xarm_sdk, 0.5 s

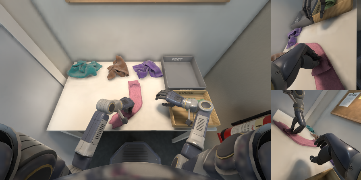R 406 -160 882, 29 50 -82, 42 71 57, 45, tips 15 16 124, 21 77 125, 4 77 125, -12 77 121, -28 79 109. L 370 41 826, -1 0 -100, -67 75 0, 0, tips 16 -37 126, 22 -51 126, 4 -50 127, -13 -47 122, -28 -49 110. Base. Head 0 58. Camera 101 0 1508, 53 0 -85, 0 -100 0
right.set_servo_cartesian([406.4, -159.7, 882.3, 145.0, -0.2, 149.6])
right.set_gripper_position(401)
right.move_thumb(15.1, 16.5, 124.4)
right.move_index(21.0, 76.8, 125.0)
right.move_middle(3.9, 76.7, 125.3)
right.move_ring(-12.4, 77.1, 121.5)
right.move_little(-28.0, 79.0, 109.2)
left.set_servo_cartesian([369.7, 41.3, 825.9, 179.7, -0.2, -138.3])
left.set_gripper_position(0)
left.move_thumb(15.8, -37.2, 125.5)
left.move_index(22.3, -51.3, 125.9)
left.move_middle(3.8, -49.7, 126.7)
left.move_ring(-12.8, -47.1, 121.9)
left.move_little(-27.9, -49.1, 109.6)
base.move(0.0, 0.0, 0.0)
head.move(-0.1, 58.0)

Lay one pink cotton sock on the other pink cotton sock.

right.set_servo_cartesian([406.4, -159.6, 882.3, 145.0, -0.2, 149.6])
right.set_gripper_position(402)
right.move_thumb(15.1, 16.6, 124.4)
right.move_index(20.3, 76.7, 125.6)
right.move_middle(3.8, 76.8, 125.2)
right.move_ring(-12.4, 77.2, 121.4)
right.move_little(-27.9, 79.0, 109.1)
left.set_servo_cartesian([362.1, 50.6, 849.7, 179.7, -0.2, -138.2])
left.move_thumb(16.2, -53.7, 119.9)
left.move_index(20.5, -41.4, 122.0)
left.move_middle(4.3, -43.0, 123.0)
left.move_little(-27.6, -49.9, 109.5)
base.move(-0.1, -0.1, 0.0)
